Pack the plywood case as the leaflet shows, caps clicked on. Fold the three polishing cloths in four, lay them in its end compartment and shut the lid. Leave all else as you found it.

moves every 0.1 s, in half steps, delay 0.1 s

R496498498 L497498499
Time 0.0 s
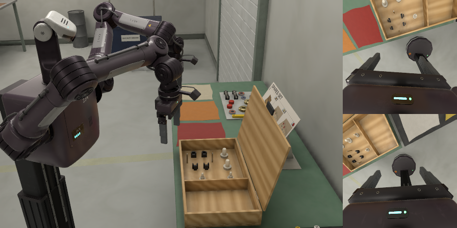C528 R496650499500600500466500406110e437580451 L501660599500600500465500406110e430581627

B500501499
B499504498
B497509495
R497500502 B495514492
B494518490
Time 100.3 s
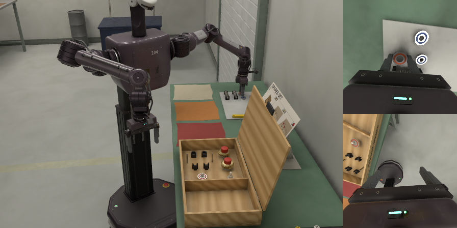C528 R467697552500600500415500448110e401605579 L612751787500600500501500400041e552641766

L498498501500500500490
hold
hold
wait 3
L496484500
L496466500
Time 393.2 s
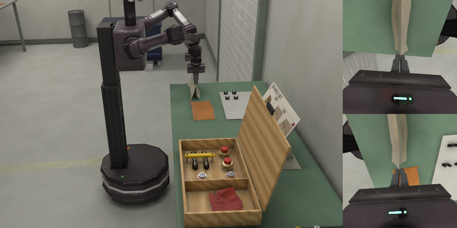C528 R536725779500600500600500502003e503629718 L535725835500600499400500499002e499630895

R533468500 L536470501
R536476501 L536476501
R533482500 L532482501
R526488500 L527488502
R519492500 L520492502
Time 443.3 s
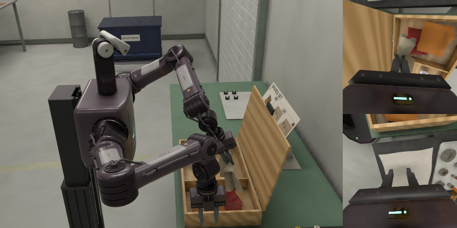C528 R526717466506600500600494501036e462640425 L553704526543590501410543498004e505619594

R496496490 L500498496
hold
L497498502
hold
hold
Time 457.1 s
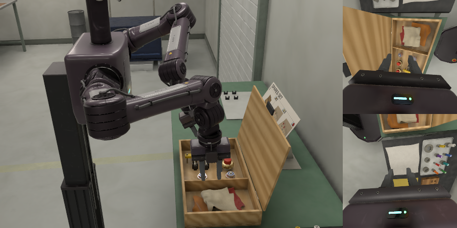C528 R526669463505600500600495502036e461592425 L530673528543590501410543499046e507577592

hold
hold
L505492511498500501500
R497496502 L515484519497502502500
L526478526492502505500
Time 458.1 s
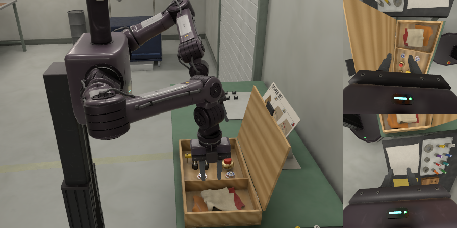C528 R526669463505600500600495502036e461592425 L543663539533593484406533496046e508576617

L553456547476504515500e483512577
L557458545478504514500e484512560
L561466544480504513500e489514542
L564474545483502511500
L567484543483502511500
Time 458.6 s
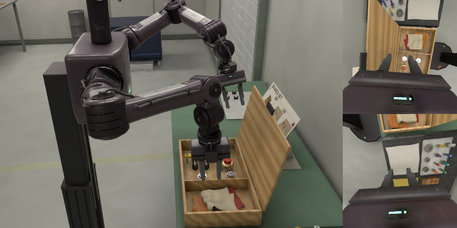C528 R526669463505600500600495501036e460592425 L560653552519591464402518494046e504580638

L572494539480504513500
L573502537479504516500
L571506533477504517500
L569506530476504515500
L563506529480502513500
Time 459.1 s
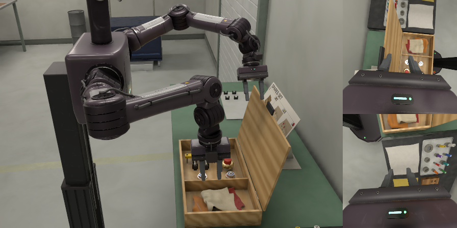C528 R526669463505600500600495501036e460592425 L581652562504584446400503496046e507586637

L554504525485502510500
L544504522487502506500
L531502516492500503500
L520500513497500502500
hold
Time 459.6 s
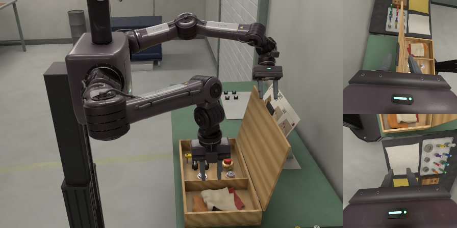C528 R526669463505600500600495502036e460592424 L594654567497577436400495499046e513593622

L498498504
hold
hold
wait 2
L494500502
L492500503
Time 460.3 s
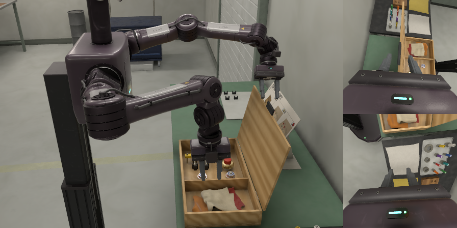C528 R526669463505600500600495502036e460592424 L595654567497577436400495499046e514594619

hold
L493498504
hold
R497498502
L496502500500500500479
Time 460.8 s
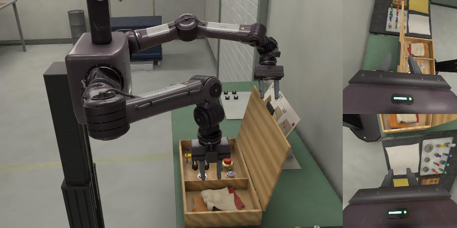C528 R526669463505600500600495502036e460592424 L595654568497577436400495499046e514594620

L495506496
L493512493
L493518488
L494522483
L494524480
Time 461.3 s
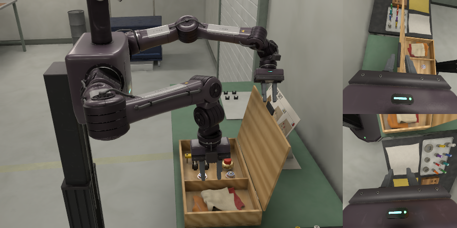C528 R526669463505600500600495502036e460592424 L595657565496577436400494499025e514595619

L494524483
L493520485
L493516488
L494510494
L493506497
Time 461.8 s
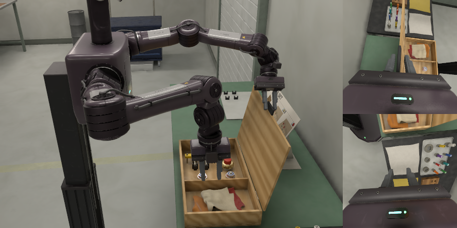C528 R526669463505600500600495501036e460592424 L595663560496577436400494499025e515599616

hold
hold
hold
L494498502499500498488
L490498504
L486498504
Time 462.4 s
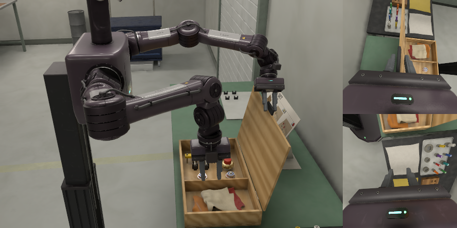C528 R526669463505600500600495502036e460592424 L594664559497576436400495499025e515599617

L486496504500498496500
L485498502
L483496503500500496500
L482496502
L484496501501500497500
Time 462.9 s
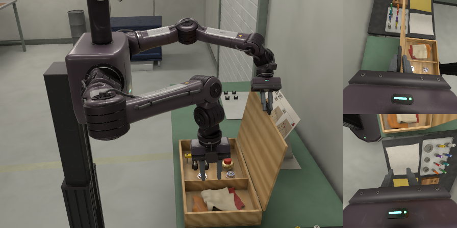C528 R526669463505600500600495502036e460592424 L592663560500577436400498498014e514598624

L485496502500500496500
L485496502
L485498502500500496500
L485498502
L485496502500500496500
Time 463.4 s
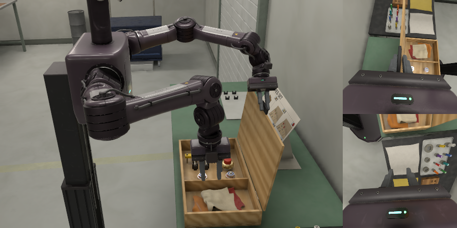C528 R526669463505600500600495501036e460592424 L589663559503577436400502498014e512598630

L485496502
L485498502
L485498502501500497500
L485498502500500496500
L485496502500500496500
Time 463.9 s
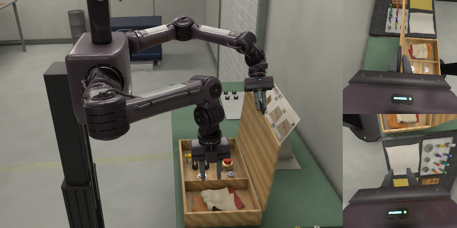C528 R526669463505600500600495502036e460592424 L586663559505577436400505498013e510598635

L485498502
L485498502500500496500
L485498502500500496500
L485498502500500496500
L487496501
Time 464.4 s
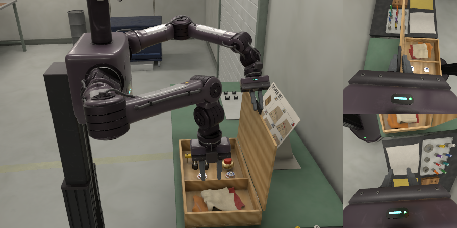C528 R526669463505600500600495502036e460592424 L583662559508576436400509498014e508599640

L488496503501500497500
L489498502
L492498503499500498500
hold
hold
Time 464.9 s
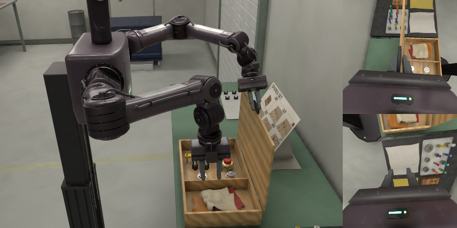C528 R526669463505600500600495502036e460592424 L581662559510576436401511498013e507599643

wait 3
L499498503
hold
hold
L489500502501500497500
L482498502500500496500
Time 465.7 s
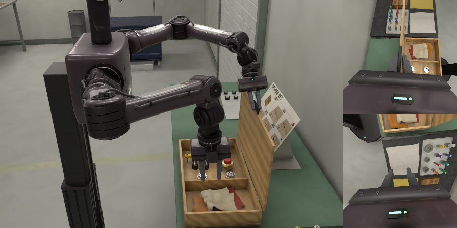C528 R526669463505600500600495502036e460592424 L581662559510576436401511498013e507599643

L472498501499500491500e486496523
L463498502500500488500e482498531
L454500503500500486500
L451500500500500486500
L447504503500500486500
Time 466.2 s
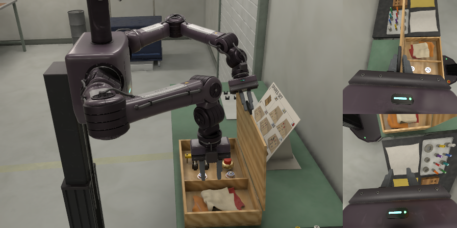C528 R526669463505600500600495502036e460592424 L572662559518575436402521498013e502599652

L449504502499502484500
L449506502499502484500
L451508500499500484500
L449510502501500483500
L449512502501500483500
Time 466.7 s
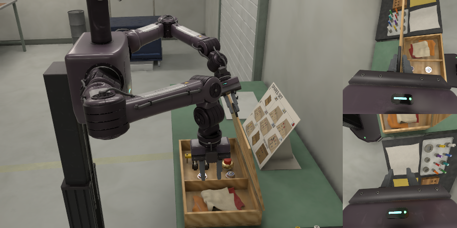C528 R526669463505600500600495502036e460592424 L559664559529571436407536498013e493603662

L451514500499500484500e474508523
L452516502499500484500
L453518501499500484500
L453520501499500484500
L453520501499500484500
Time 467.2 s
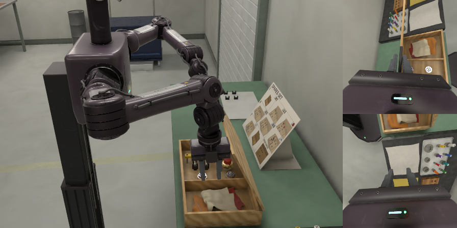C528 R526669463505600500600495502036e460592425 L545669559540566436414551498013e485606669

L455522500501502483500
L455524500501502483500
L456524502499500484500
L458528501500500486500
L460528500499500484500
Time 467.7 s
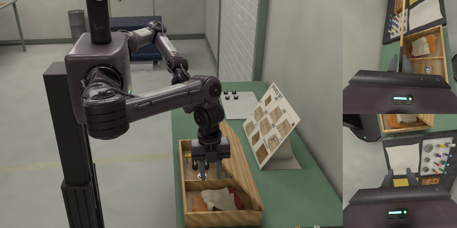C528 R526669463505600500600495502036e460592425 L533676558550559436423564499013e478613673

L460528500498500482500e484526508
L461530501498500482500e489526502
L462532500501500483500e493532500
L465534501501500483500
L465534501499500484500
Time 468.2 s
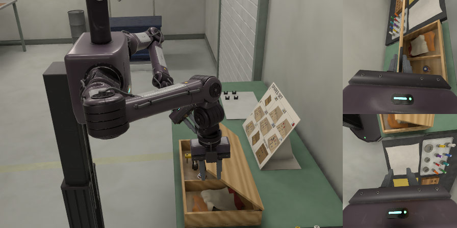C528 R526669463505600500600495502036e461592425 L523685558558551437434575499014e474621675

L467536500499500484500
L469536500499500484500e494552487
L469536500500500481500e489558486
L472538501500500481500e488556484
L472540501500500481500e485554484
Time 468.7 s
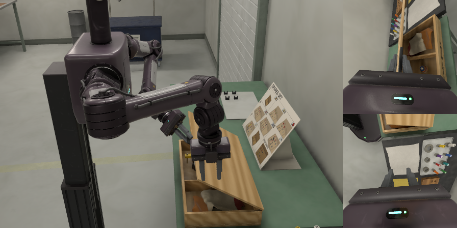C528 R526669463505600500600495501036e461592425 L514696558565541436447584499014e472634672

L475540502499500484500
L475542502500500486500
L477542501499500484500
L479544501499500484500
L479544501501498483500
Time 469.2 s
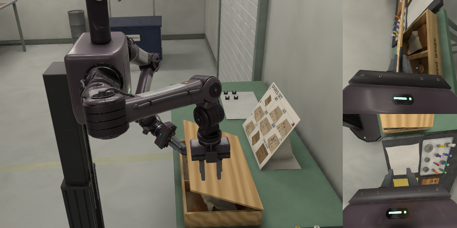C528 R526669463505600500600495502036e461592425 L508708558571530436460592499014e470648666

L482544502501498483500
L484542501499500484500
L487538501500500486500
L488532500500500488500
L491528501499500491500e480524484
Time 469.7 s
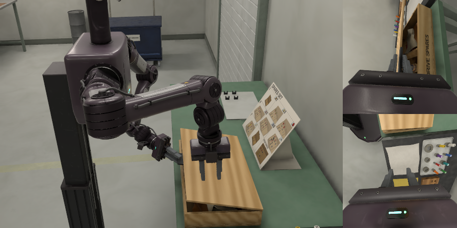C528 R526669463505600500600495502036e461592425 L504720558575519437475597500014e466660658

L494522502500500493500e482518490
L494514502501500494500
L497506502
hold
hold
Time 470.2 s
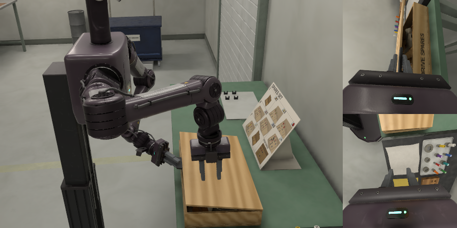C528 R526669463505600500600495502036e461592425 L503724558576516437479598500014e463664655

hold
L498500501
hold
L498502501499500498500
L497504502e487504499
L497506502500500496500e483506499
L497508502e486508497
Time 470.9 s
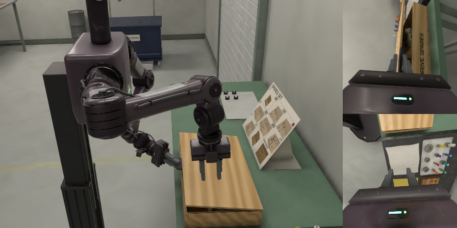C528 R526669463505600500600495502036e461592425 L503725558576515437480598499014e462665654

L496506500500500496500
L496506500500500496500
L495508503
L495508503499500498500
L497508502501500497500
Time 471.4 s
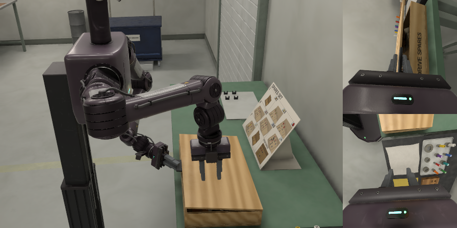C528 R526669463505600500600495501036e461592425 L502728558576513437484599500014e459667653

L497506502500500496500
L497506502
L498508501500500496500
L497508499
L497506499501500497500
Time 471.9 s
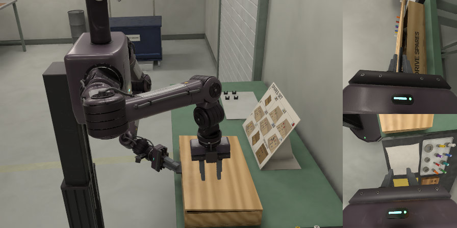C528 R526669463505600500600495501036e461592425 L502730558577510437487599500014e458669650

L498506501501500497500
L498508501e488506496
L498508501500500496500e483506496
L497508502500500496500e487508494
L497506502e491506494
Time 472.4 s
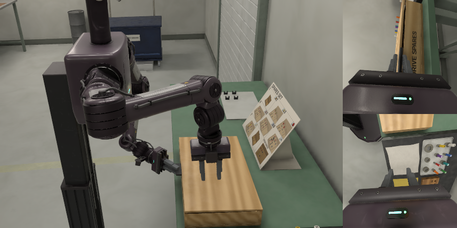C528 R526669463505600500600495501036e461592425 L502733558577508437490599500014e456671649

L497508502501500497500
L499508503500500496500
L499508503
L497508502499500498500
L497506502501500497500
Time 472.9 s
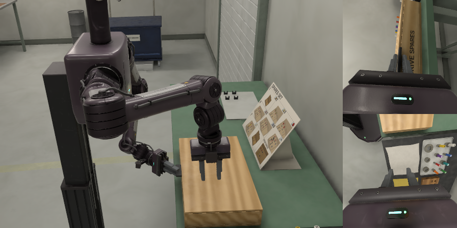C528 R526669463505600500600495501036e461592425 L502735558577506437492600500013e454673646

L497508502501500497500
hold
L498500501500500500500
hold
hold
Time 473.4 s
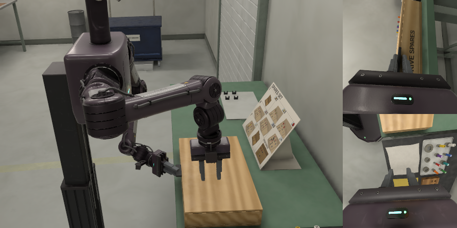C528 R526669463505600500600495502036e461592425 L502735558578503437495600499014e453674645

hold
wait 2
L492498505501500502531
L486498509
L481496515500500504500
L477492519500500504500
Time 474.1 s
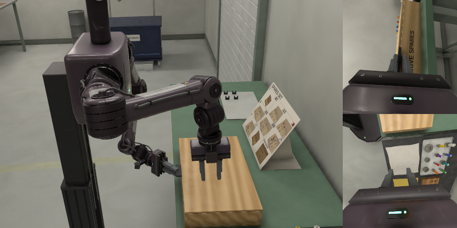C528 R526669463505600500600495501036e461592425 L501735559578504437494600499013e452673646

L474488526500500504500
L472486530e478480533
L473482532
L475480532
L477482531
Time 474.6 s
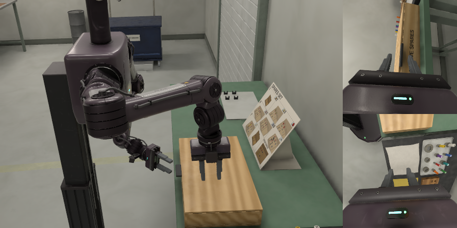C528 R526669463505600500600495502036e461592425 L494732565577507437491600500045e449669653

L479484530e487480525
L483486525e483482522
L485488521e485484517
L488490515e491488513
L490494511
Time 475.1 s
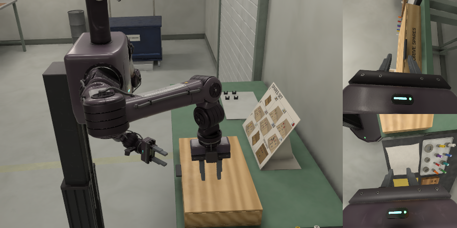C528 R526669463505600500600495502036e461592425 L489728573577507437491600500045e445664660

L494496506
hold
hold
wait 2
R497498502500500500540 L494498506500500500540
R497498502500500500540 L490494514500500500540
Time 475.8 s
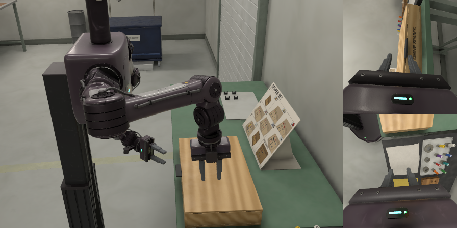C528 R526669463505600500600495502036e461592425 L488727574577507437491600500045e444663661

R498498501500500500540 L483492522500500500540e486484516
R498498501500500500540 L479490527500500500540e478480518
R497498502500500500540 L474488533500500500540e480478520
R497500502500500500540 L471486540499500498540e478476521
R498500501499500498527 L471484540499500498534e478474521
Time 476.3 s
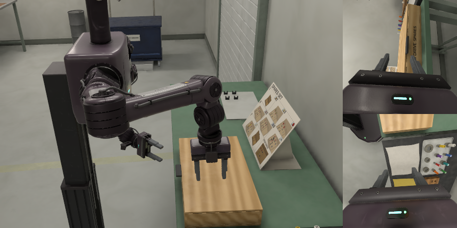C528 R526669463505600500600495501074e461592425 L483725580577508437490600500066e440658665

L473486536e481474519
R497498499500500500500 L479488530e482478513
L480492524e481482512
L484494520e486486509
L490494514
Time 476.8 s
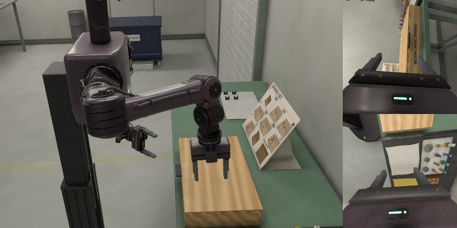C528 R526669463505600500600495502076e461592425 L477722589577507437491600500100e434652669

L494496506
hold
hold
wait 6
L500500500
hold
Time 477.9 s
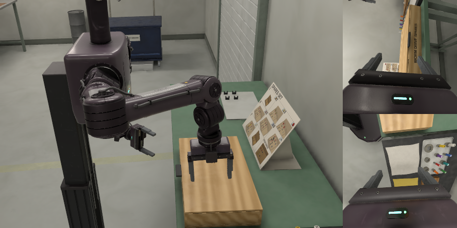C528 R526669463505600500600495502101e461592425 L476721591577507437491600500100e433651670

L498500501
hold
hold
hold
hold
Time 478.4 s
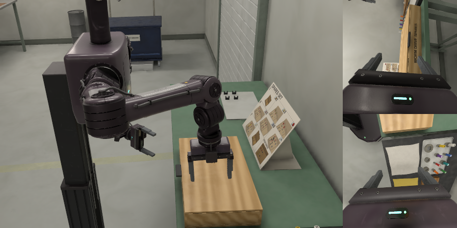C528 R526669463505600500600495502101e461592425 L476721591577507437491600500100e433651670

hold
hold
hold
